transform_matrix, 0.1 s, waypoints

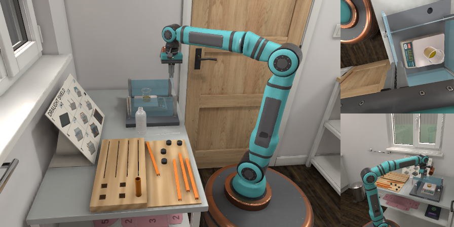R 572 -110 1040, 0 1 -100, 91 42 0, 2. Base. Camera 154 1159 1572, 27 -82 -50, -95 -33 2
matrix: -0.425 0.905 -0.001 0.572 0.905 0.425 0.008 -0.110 0.008 0.002 -1.000 1.040; gripper: 0.002
base: 0.000 0.000 0.000

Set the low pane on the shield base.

matrix: -0.432 0.902 -0.005 0.573 0.902 0.432 0.000 -0.145 0.002 -0.005 -1.000 1.044; gripper: 0.000
